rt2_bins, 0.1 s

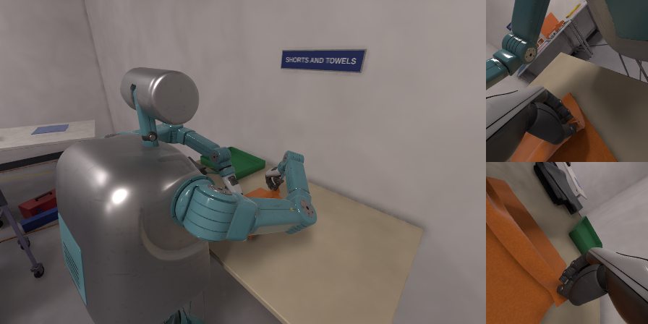R 624 -55 883, 24 -3 -97, 12 99 0, 0, tips 17 42 123, 22 57 125, 4 57 125. L 378 -20 885, 0 0 -100, 11 99 0, 2, tips 14 -40 123, 20 -57 125, 5 -57 125. Base. Camera -155 -526 1438, 69 59 -42, 66 -75 2

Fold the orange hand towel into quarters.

0 128 132 125 128 128 128 255 128 128 128 128 128 128 128 128 128 129 133 124 128 128 128 255 128 128 128 128 128 128 128 128 128 128 128 128
